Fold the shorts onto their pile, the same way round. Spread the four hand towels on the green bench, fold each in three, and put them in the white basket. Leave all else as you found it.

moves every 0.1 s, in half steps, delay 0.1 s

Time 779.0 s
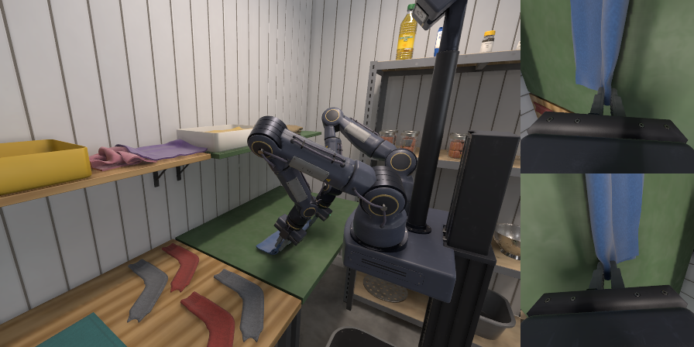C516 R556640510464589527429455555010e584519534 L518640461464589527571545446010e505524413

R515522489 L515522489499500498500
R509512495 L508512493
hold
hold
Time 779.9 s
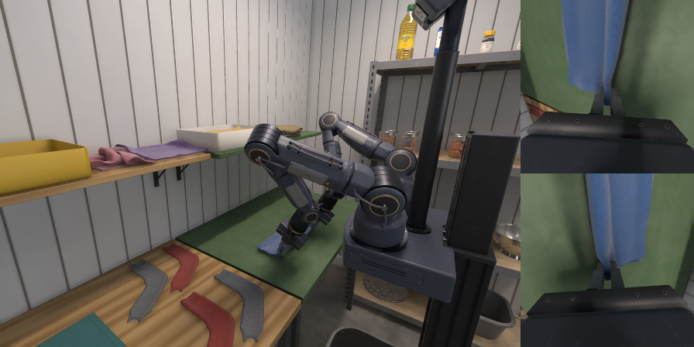C516 R558642509465589527429455555010e581524535 L519642460465590527571544446010e503529413

R476420517e552406472 L478420516
R479408513500498500500e561400462 L481408513
R482404508e569404460 L485404505500498500500
R485404501500498500500e573416459 L489404498
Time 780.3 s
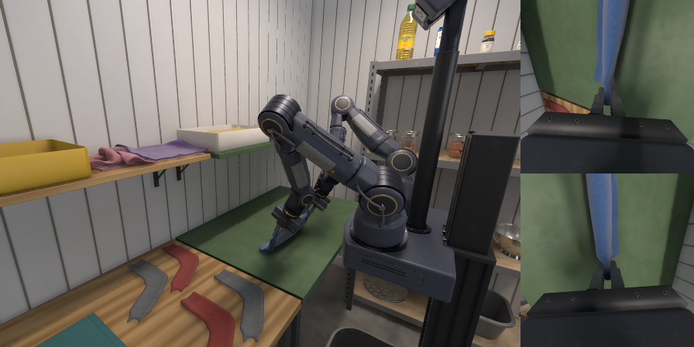C516 R553625512464590527429455554010e591506530 L515625463464589527571545446010e512511410

R485404499 L490404495500498500500
R486406496501498502500 L490404495
R489406498 L490406495501498502500
R491406497502498499500 L492406494
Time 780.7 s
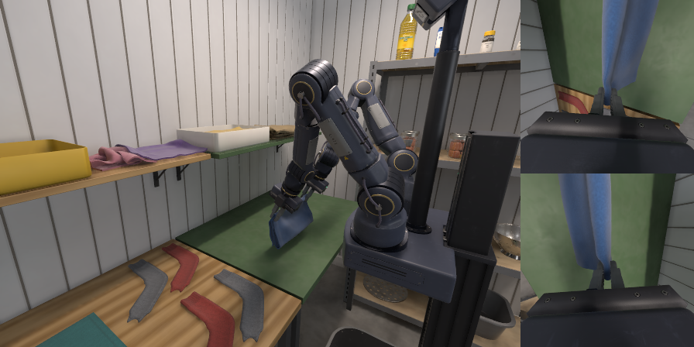C516 R550605512463589526428455553010e607490522 L512605462464589527571545447010e531491401

R491404497502498499500 L494404496500498500500
R493404498 L494404496500498500500
R493406498500498500500 L494406496
R492406496 L492404496
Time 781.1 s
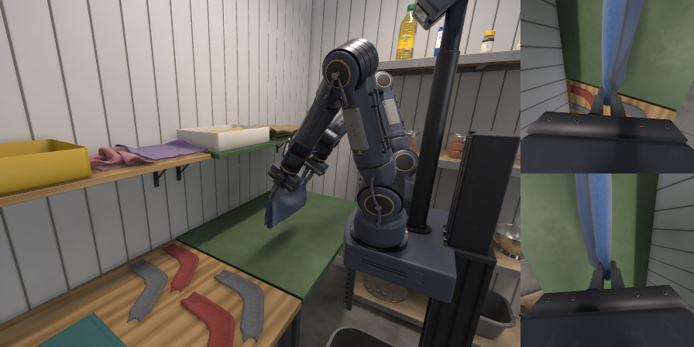C516 R547585512463589527428454552010e623483518 L511585461462589527572546448010e548483390

R492404496 L494404496500500500500
R491406497501500502500 L494406494
R489406498 L492406494501498502500
R486402496503498503500 L490404495503498503500
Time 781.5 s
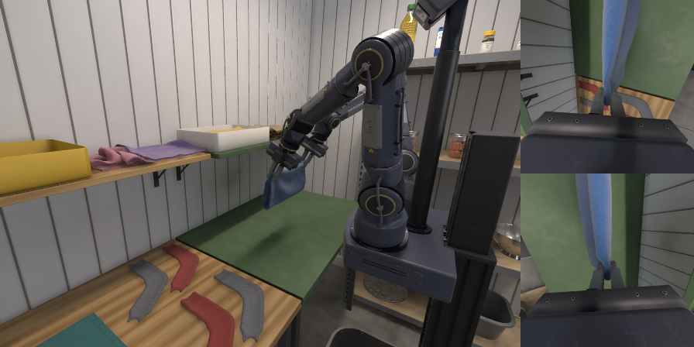C516 R545565511462589526428454552010e634481516 L509565460462589527572546448010e560480381

R488406496506498504500 L487406494504498505500
R485406494507498508500 L485404492505498509500
R482404491508500510500 L484404491506498511500
R480402492508500510500 L482404489508500510500
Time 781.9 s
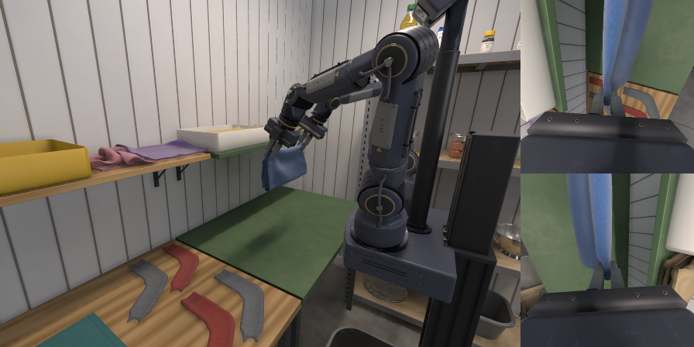C516 R542546510458586529429449549010e640480514 L506546459458586529570551451010e569480377

R478404491508498510500 L479404488508500510500
R476406491508498510500 L477406489508498510500
R474404492508500512500 L475404489508498512500
R473408494508500512500 L474406492508498512500
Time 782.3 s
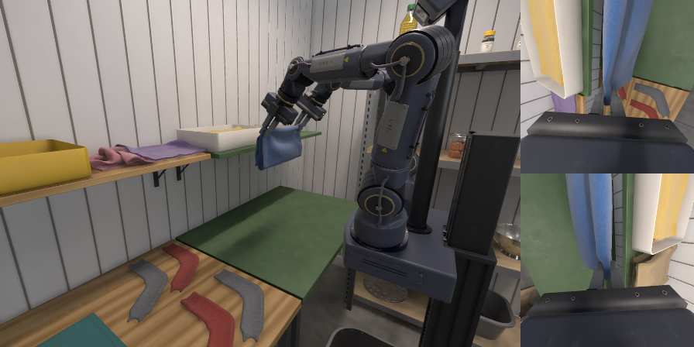C516 R537526508452582533433442546010e640479513 L501526457452581534567559454010e575480374

R467406496509500514500 L471406495508498512500
R463408502509498514500 L465408501506500513500
R456412508508500512500 L458412508506500513500
R450416515508500512500 L450418515508500512500
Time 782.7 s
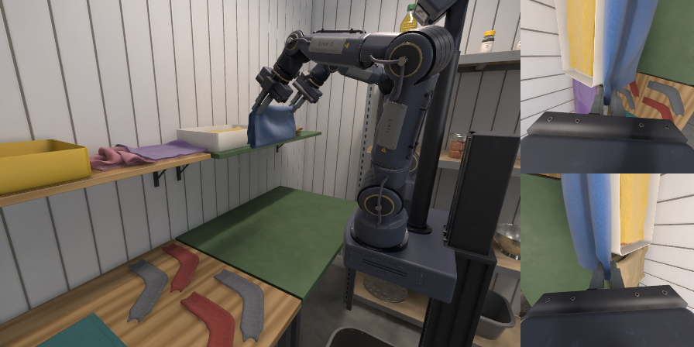C516 R528505508445574537438433542010e632479512 L493505457445574538561567458010e572480375

R443420519508500512500 L443420519508500512500
R437430527508500512500 L437430526508500512500
R433444533509500514500 L431442534509500514500
R428464543509500514500 L426464544509500514500
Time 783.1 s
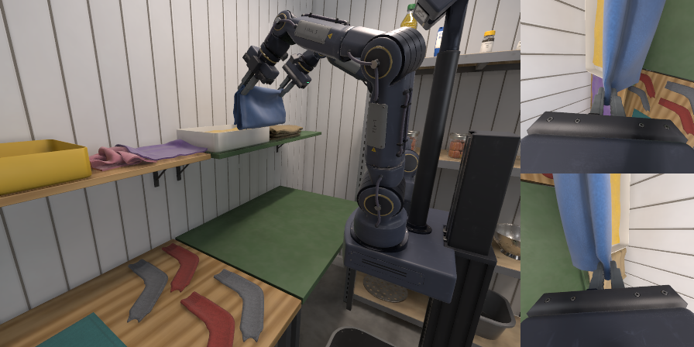C516 R517491513440569541443427539010e623480511 L482491461440568542556573461010e565480379

R425482553508500512500e439522506 L425482553508498512500
R422494558508500510500 L424494557508498510500
R422498558507500508500 L424498557505500509500
R426500555505500509500 L425500553505500509500
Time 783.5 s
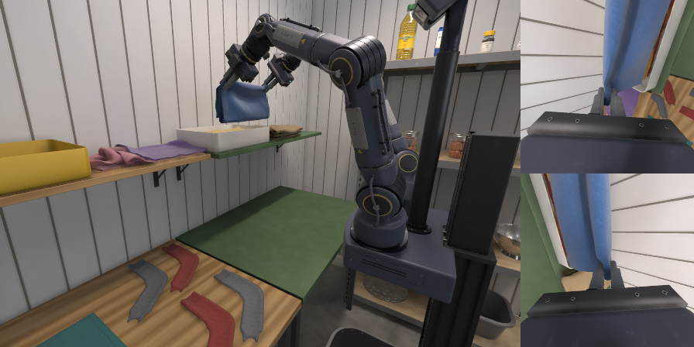C516 R500488524435562544448422535010e610485511 L465488472435562544551579466010e551482389

R426500555505500509500 L426500555505500509500
R426504557505500509500 L424504555505500509500
R427508554507500508500 L426508555504500507500e438538565
R431516551506500506500 L431516551504500507500e442540560
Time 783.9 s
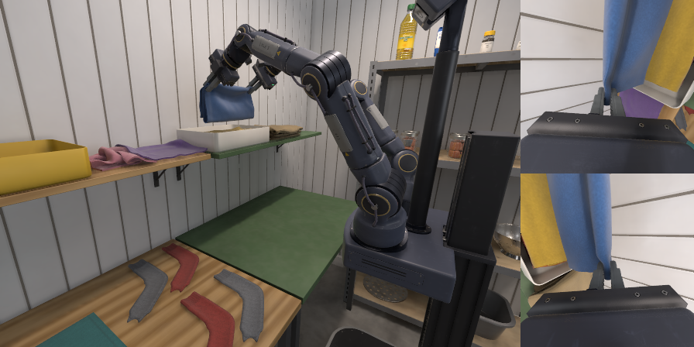C516 R484489535432557546453418532010e595492510 L449489484432557546547582468010e538487401

R436522547504500507500 L435524545504498507500
R449526536504500507500 L451526536504500507500
R467526526 L467526526504500505500
R484518516503502503500 L484518514
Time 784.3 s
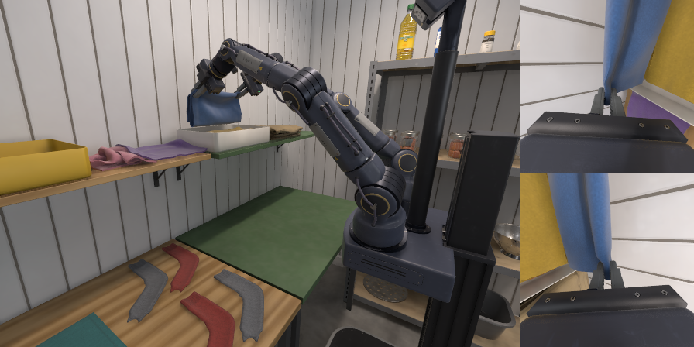C516 R471495544430553547456415529010e579504505 L436495493430553548544585470010e528494412

L496506506
R505500503501500502500 L504498501501500502500
hold
R506500500
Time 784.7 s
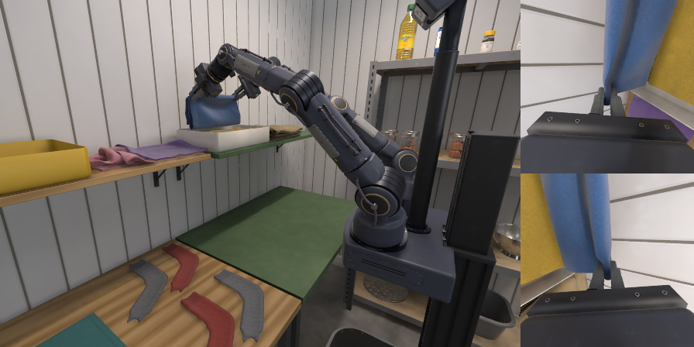C516 R469496546429552548457415529010e576508504 L434496494429552548543586471010e527496414

hold
hold
hold
L504498501
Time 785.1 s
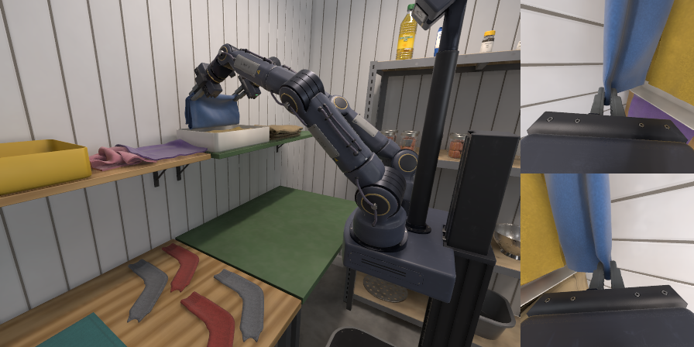C516 R469496546429552548457415529010e576507505 L434496494429552548543586471010e527496414

hold
L504498501
hold
hold
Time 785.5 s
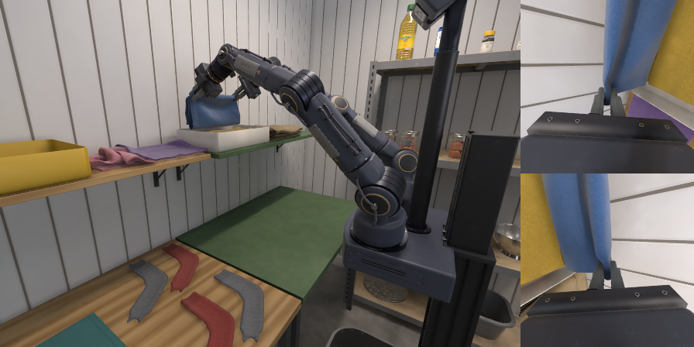C516 R469496546429552548457415529010e576507505 L434496494429552548543586471010e527496414

hold
R504506501 L503504501
R503514501 L501512502
R501522504 L499522504499500498500
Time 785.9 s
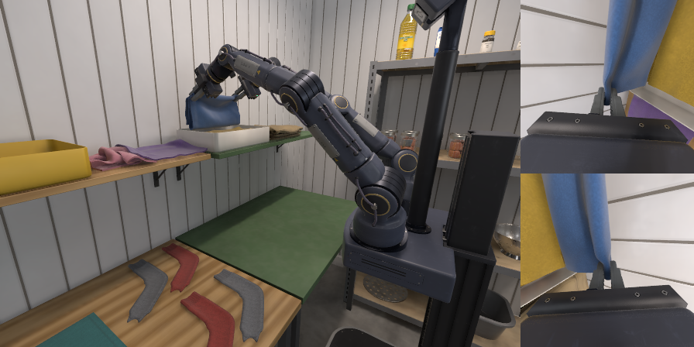C516 R469498546429552548457415529010e578506507 L434498495429552548543586471010e526496413

R501528504497500499500 L499528503
R506532500 L503532501497500497500
R511530496497500497500 L509530495497500497500
R520522491496500495500 L520520489496500495500
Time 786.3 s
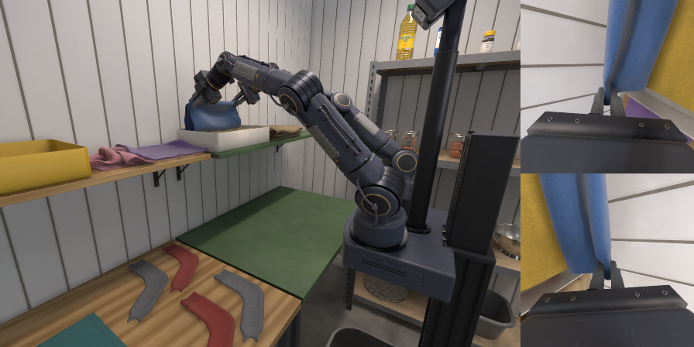C516 R469503546430553548456415530010e581504511 L433503495430554548544584470010e526496413

R527516485496500493500 L526514483496500493500
R532510481496500493500 L531508479496500493500
R533506480496500493500 L531506479496500493500
R533506480495500491500 L531504479493500492500
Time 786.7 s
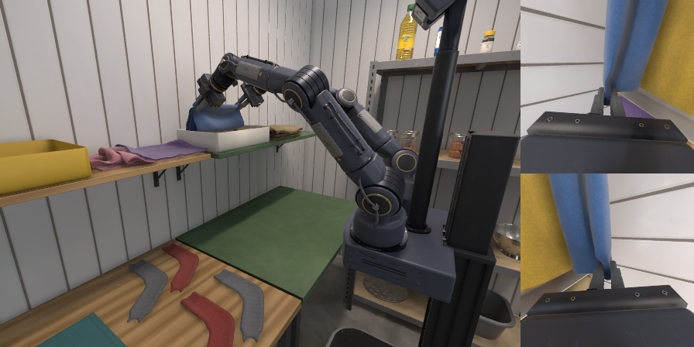C516 R474507542433558546452419533010e588499514 L439507491433558546548581467010e529493407

R532508481492500490500e508496506 L532508481492500490500
R529512480492500488500e504500505 L532512481492500488500
R531514479492500488500 L531514479492500488500
R531514479491500486500 L531514479491500486500
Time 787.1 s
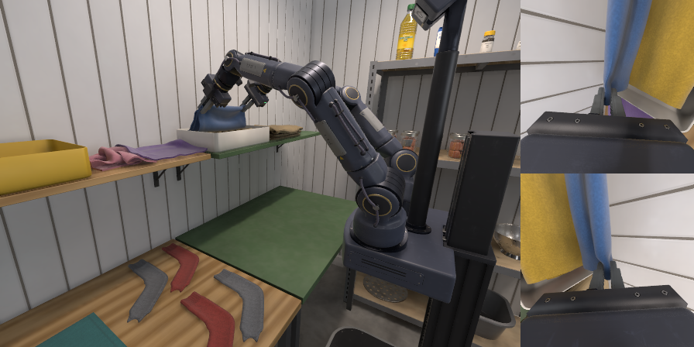C516 R480509538438565543446424537010e591497515 L445509487438566543554575463010e531491405

R532516481489500487500 L532518481491500486500
R528520482489500487500 L528520482489500487500
R528524484490500484500 L526522483489500485500
R527526485490500482500 L527524485488500483500
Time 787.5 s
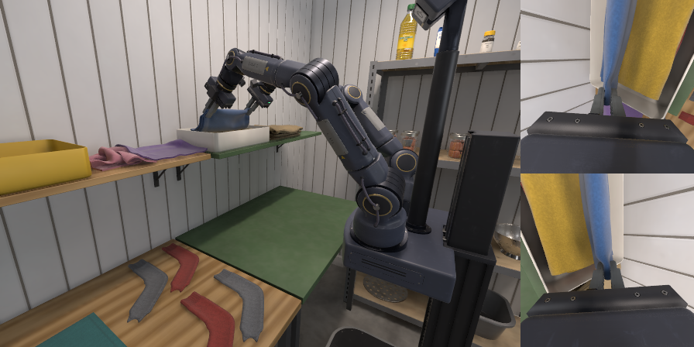C516 R485513535443573538440432541010e592496515 L449513483444573538560568458010e532490404

R524526483488500483500 L525526485488500483500
R523528486489500485500 L523526486490500484500
R523530486489500485500 L523528486490500484500
R521532489490500484500 L521530487489500485500
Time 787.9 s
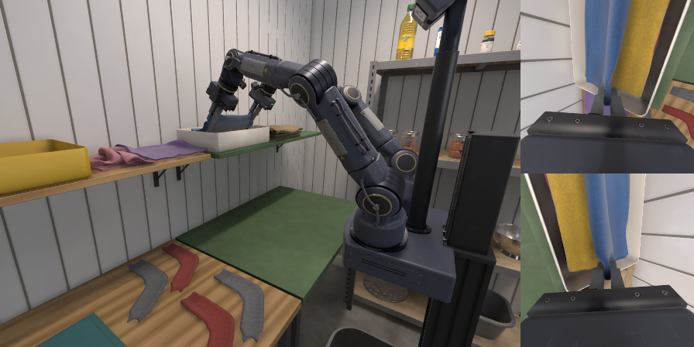C516 R489519532453582532432443546010e591497515 L454519481453582532568557454010e532491404

R518530490490500484500 L518530490489500485500
R514526491491500486500 L515526493492500488500
R511518494493500492500 L511518494493500492500
L507508496496500495500
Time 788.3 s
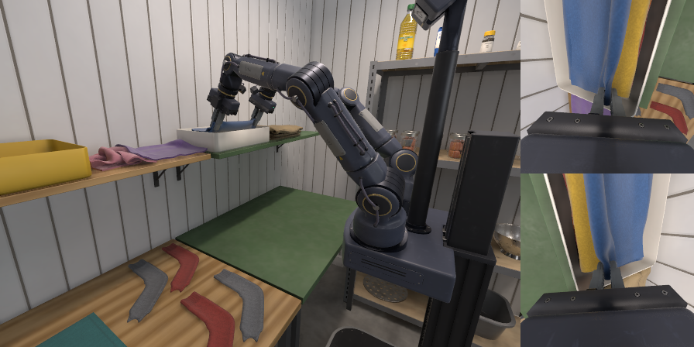C516 R492525530462589526427454550010e589499516 L457525479462589526573546450010e530492406

R506502500499500498500
hold
hold
R504498499
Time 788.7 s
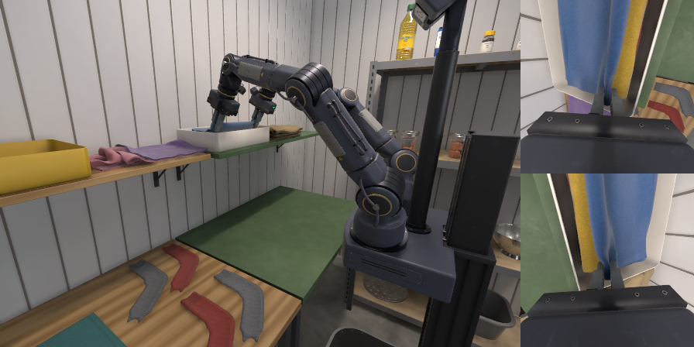C516 R492526530462589526426455550010e588500516 L457526478463589526574545450010e530492406

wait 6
R504498501500500500510 L504498499500500500510
R504496501500500500503 L502496499500500500504
R504494499500500500513 L502494499500500500513
hold
R502496499500500500508 L504496499500500500518
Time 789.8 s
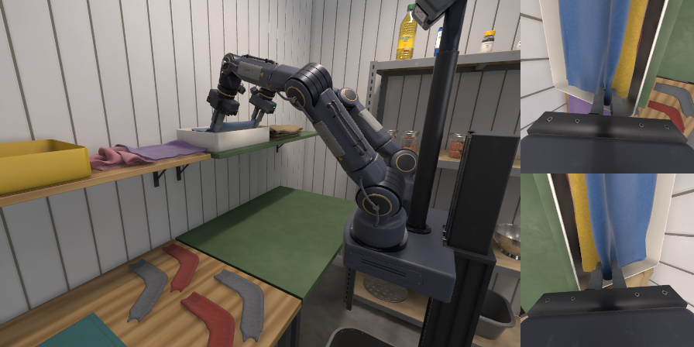C516 R492525530462589526426455550020e588499515 L457525478463589526574545450010e529493407

R503496501
hold
hold
hold
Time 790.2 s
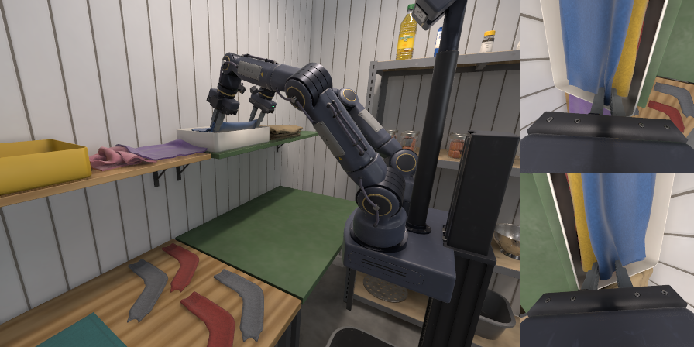C516 R492525530463589526426455550028e588500515 L457525478463589526574545450013e529493407

hold
hold
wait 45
R506490498501500502500 L505490496501500502500
R507482496501500504504 L507482496501500504504
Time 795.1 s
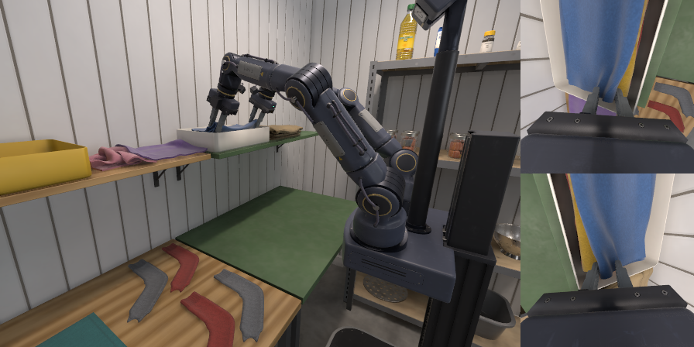C516 R492525530463589526426455550028e588500515 L457525478463589526574545450028e529493407

R511472494 L511472494501500504500
R513468494503500503506 L515468493503500503506
R515466493503500503500 L514464491504500505500
R516464490504500505500 L514464491502500506500
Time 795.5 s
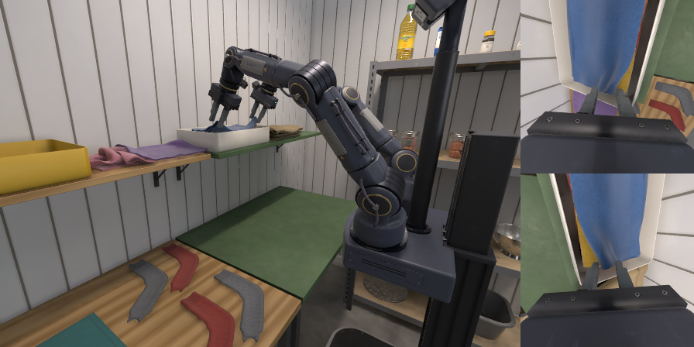C516 R494518528460588527428452549034e590497514 L459518477460587528572549451034e532490404

R514464491502500506500 L514462491502500506500
R514464491501500504500 L515464493503500503500
R515464493503500503500 L515464493503500503500
R514466491503500503500 L514466491503500503500
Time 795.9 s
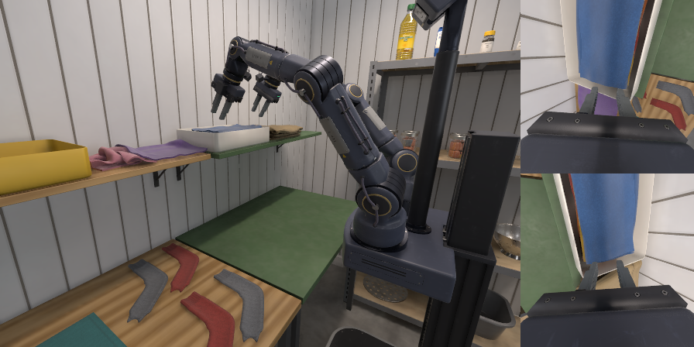C516 R496512527458586528429449549034e591495512 L461512475458586529571551451034e534489403

R513472494501500504500 L512470492501500504500
R511480494 L509478495
R508488497501500502500 L506488498
R504496499
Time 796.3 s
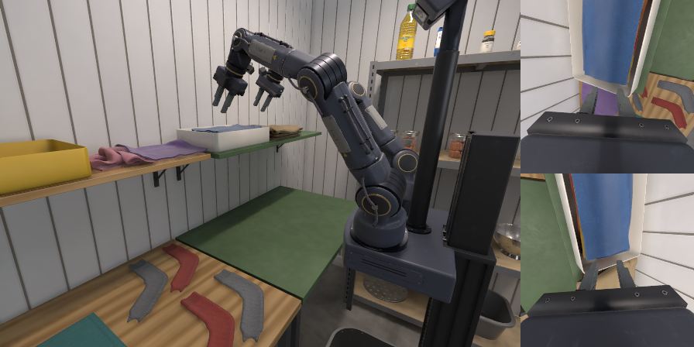C516 R498507525456585530430447548034e593494510 L462507474456585530570553452034e536488403

hold
hold
hold
R518492492500500500509 L519490494501500502509
R534486482500500500527 L537484485501498502527
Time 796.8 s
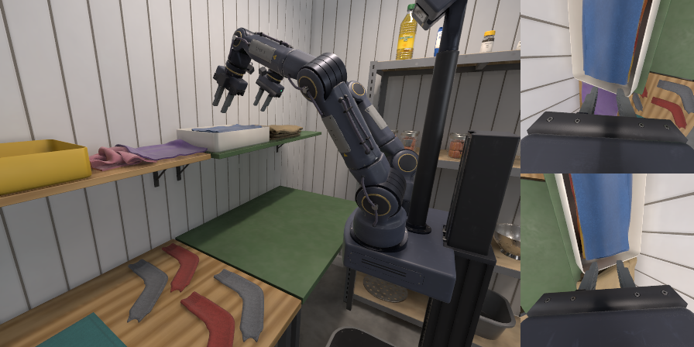C516 R498507525456585530430447548034e593494511 L463507474456585530570553452034e536488403

R557482470e549474515 L560482471
R574488462500500500540 L574486462502500499540
R583496464499502498540 L579496459501502497529
R588504466499502498539 L578504457499502496527
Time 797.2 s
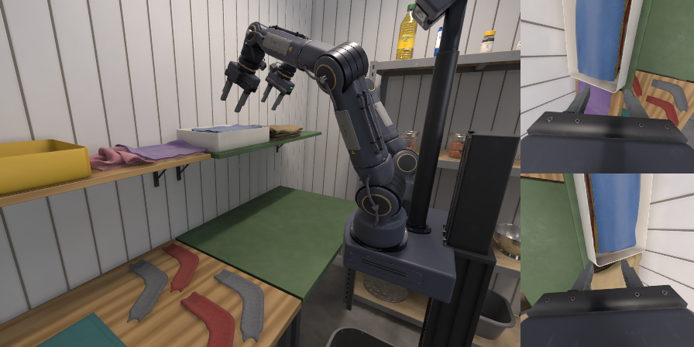C516 R512504518456585530430447548065e608486514 L477504466456584530570554453077e548482391

R586514473497500497500 L573514459
R588522479497500497523 L568520458497500497513
R588528485497502497500 L566526459
R587532488499502496507 L563532462499502496508
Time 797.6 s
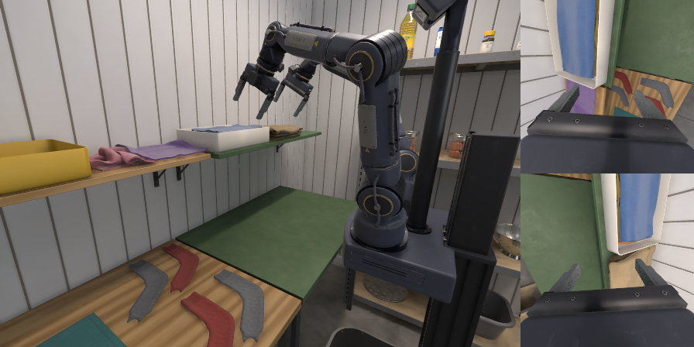C516 R528508514457586530430448549103e622482515 L489507459457585529570552452102e558480383

R582540491499500496500 L560542465499502496500
R577548497496500495500 L554550467496502495500
R568558502 L545558472496500495500
R559566505496500495500 L539566478496500495500
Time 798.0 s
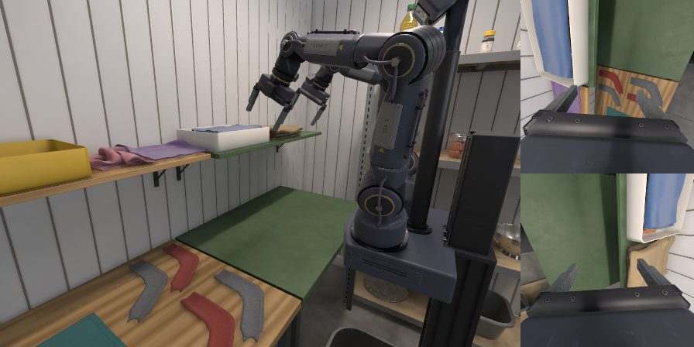C516 R545519513460587528429451550110e644480513 L502519451460587528571549450110e574480375

R551574506 L534572482
R545576508496500495500 L528574484497500497500
R534564507 L521564489
R524546509 L513548494499500496500e511498502
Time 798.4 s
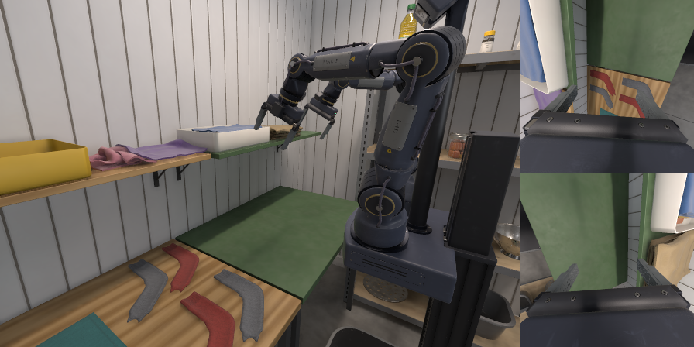C516 R554532514462589526428454551110e652480511 L507532448462588527572547449110e579481372

R512524504499500498500 L506526498
R504508501
hold
hold
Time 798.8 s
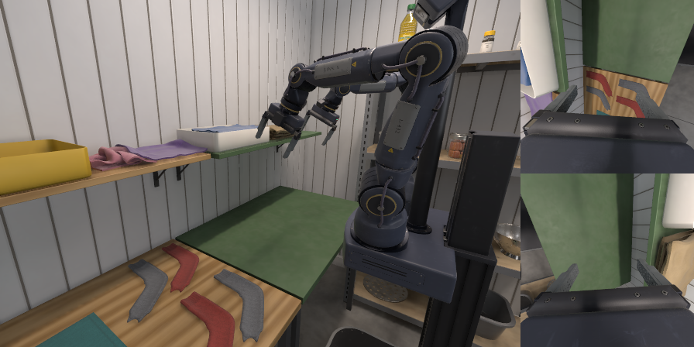C516 R556537515463589526427455551110e655480509 L508537448463589526573546449110e580480373

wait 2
R500498500
L501498497
R500498500
hold
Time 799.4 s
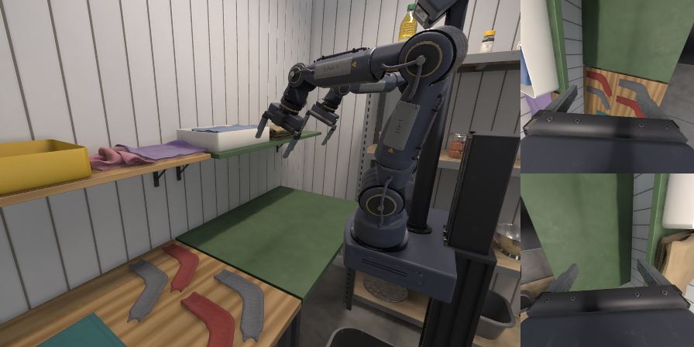C516 R555537515463589526427455551110e655480510 L508537448463589526573546449110e580480373

hold
hold
hold
hold
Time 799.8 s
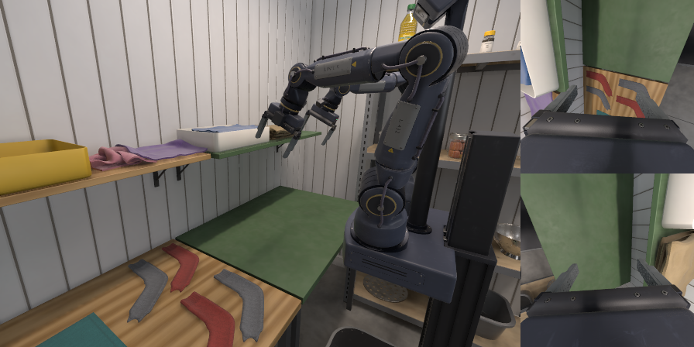C516 R555537515463589526427455551110e654480510 L508537448463589526573546449110e580480373

hold
hold
hold
